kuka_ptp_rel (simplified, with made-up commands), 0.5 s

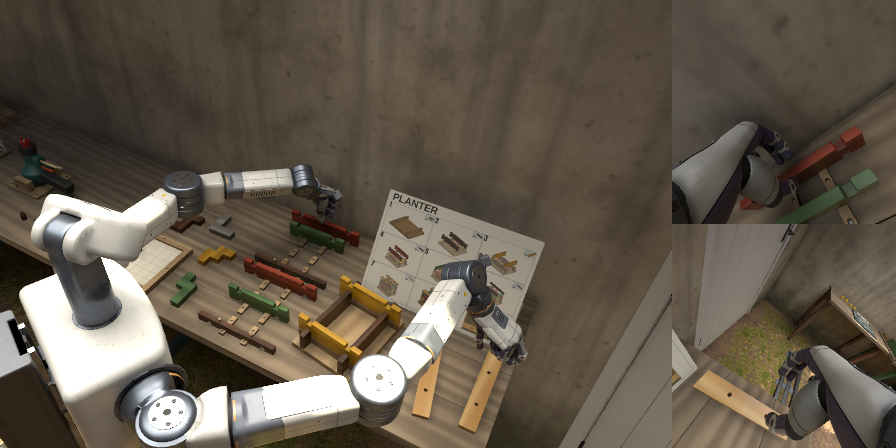R joints 89 27 -83 46 48 -90 84, 748 -362 996, 0 0 -100, 41 -91 0, 54, tips 15 12 124, 24 81 125, 6 81 125, -10 40 66, -22 39 59. L joints 84 31 -89 50 59 -59 53, 778 322 914, 0 -1 -100, -91 -41 0, 24, tips 15 -27 124, 24 -66 126, 6 -67 126, -10 -41 66, -21 -39 60. Torso joints 673. Base. Camera -14 -735 1994, 47 60 -64, 80 -60 2

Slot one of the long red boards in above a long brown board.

R: PTP_REL {A1 0.01, A2 -0.12, A3 -0.01, A4 -0.16, A5 -0.01, A6 0.02, A7 -0.04}
R: GRIP(54.0)
L: PTP_REL {A1 -1.38, A2 -0.60, A3 0.11, A4 -1.29, A5 -0.53, A6 1.41, A7 0.04}
L: GRIP(17.7)
L: SET_thumb({thumb_x 0.3, thumb_y -5.2, thumb_z 0.0})
L: SET_index({index_x 0.5, index_y 6.3, index_z 0.1})
L: SET_middle({middle_x 1.5, middle_y 5.9, middle_z 0.1})
